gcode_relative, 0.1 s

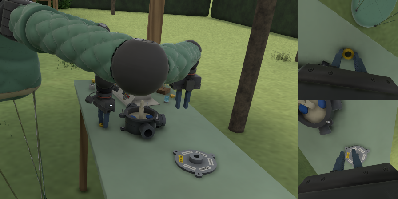R 567 -520 181, 0 0 -100, 94 -33 0, 23. L 393 -229 15, 1 0 -100, 0 100 0, 34. Base. Camera -204 -1248 596, 60 72 -36, 79 -61 9

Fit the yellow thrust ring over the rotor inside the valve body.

T2 G91 G1 X0.1 Y0.0 Z10.0 A0.0 B0.0 C0.0 S0.9
